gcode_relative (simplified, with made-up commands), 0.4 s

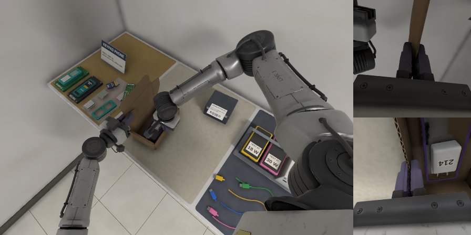R 439 -286 56, 0 0 -100, 99 14 0, 3. L 555 -195 146, 14 -98 -17, 99 14 -1, 7. Base. Head -52 61. Camera 201 -51 735, 30 -38 -87, -78 -62 0

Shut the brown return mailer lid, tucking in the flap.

T1 G91 G1 X0.0 Y0.0 Z0.0 A0.0 B0.0 C0.0 S0.5
T2 G91 G1 X-6.5 Y-4.6 Z0.4 A0.0 B0.0 C0.0 S4.4
